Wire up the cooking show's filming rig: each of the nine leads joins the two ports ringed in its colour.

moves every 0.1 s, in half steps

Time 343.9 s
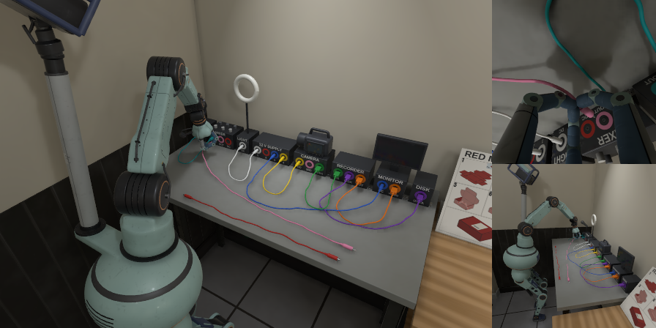C533 R452688571511598518517480596000t500497630i509507631m492504630e441574489

R507526507500500500500t500516487
R504514505
R500508503
hold
R500502500
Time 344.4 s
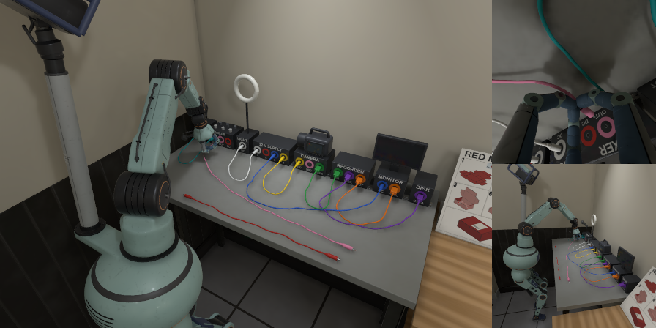C533 R452691572511598518517480596000t500497630i509507631m492504630e441577491

hold
hold
hold
R504498508500502500500
R510498517
R516500526
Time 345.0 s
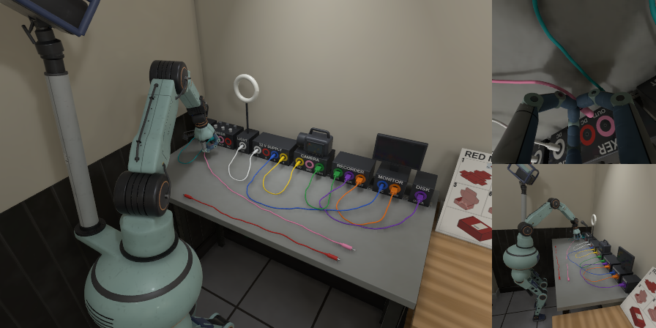C533 R453690573512598518518480596000t500497630i509507631m492504630e442578492

R518500530
R517498527500502500500
R515498523
R510498517
R506500512
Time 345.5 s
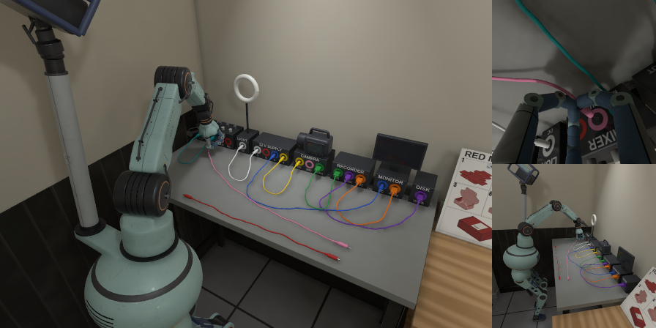C533 R458690580512598518519480596000t500497630i509507631m492504630e443584495

R506500509
R505500506
R504500505
R503502502
R503502502
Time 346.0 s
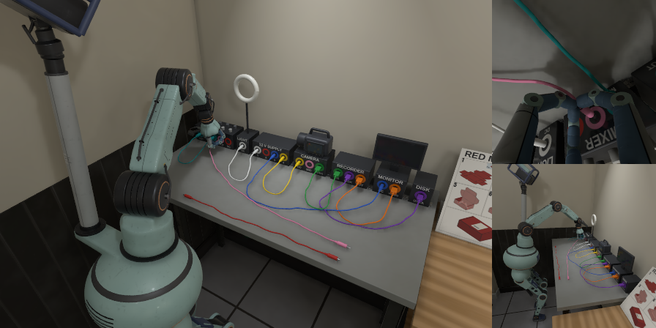C533 R459690582512598518519480596000t500497630i509507631m492504630e444585496

R502502504m521488480
R502500504
R502500504
Rt500517485i477485477m522488478
Rt500519483i475484473m524487474
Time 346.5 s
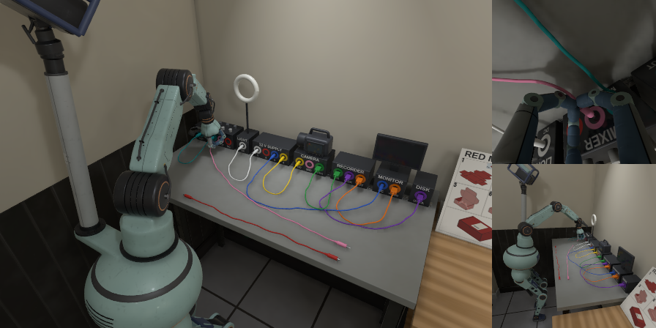C533 R459690582512598518519480596000t500497631i509507631m493504630e444586497

Rt500521480i473483469m526485470
Rt500522479i472482467m527485468
hold
hold
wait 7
R502500504
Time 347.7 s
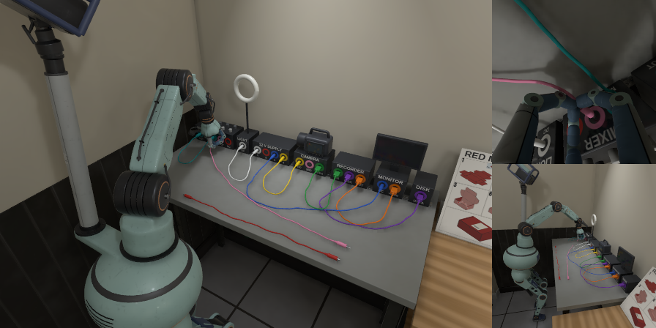C533 R459690582512598518519480596000t500497630i508507631m493504630e444586497

R504500505
R504500505501500498500
R504500505
R504498508503500500500
R506498509504500498500
